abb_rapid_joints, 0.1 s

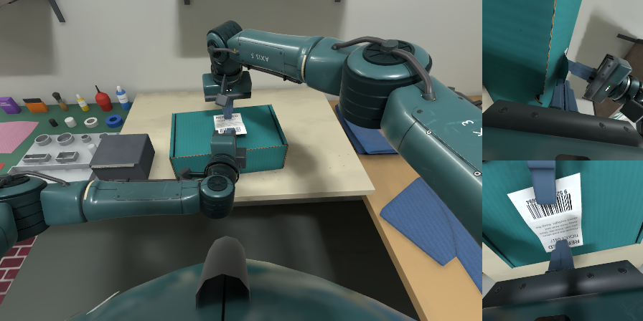R joints 91 -4 -103 39 -86 73 -142, 633 5 107, 20 3 -98, -10 100 1, 0. L joints 59 21 -94 104 156 77 -172, 543 -2 112, 98 -14 -16, 17 3 99, 0. Torso joints 431. Base. Head -3 48. Camera 108 -4 497, 67 -4 -74, -5 -100 0
T_ROB_R: MoveAbsJ [90.9,-4.3,-103.1,38.7,-86.0,73.1,-141.9], vmax, fine, tool0;
T_ROB_R: g_MoveTo 0.0;
T_ROB_L: MoveAbsJ [59.2,21.0,-94.2,104.1,156.2,77.3,-172.0], vmax, fine, tool0;
T_ROB_L: g_MoveTo 0.3;
Set_torso [431.1];
Set_base [0.0,0.0,0.0];
Set_head [-3.1,48.0];

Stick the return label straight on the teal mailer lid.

T_ROB_R: MoveAbsJ [90.9,-4.3,-103.1,38.7,-86.1,73.0,-141.8], vmax, fine, tool0;
T_ROB_R: g_MoveTo 4.4;
T_ROB_L: g_MoveTo 0.1;
Set_base [0.1,0.0,0.0];
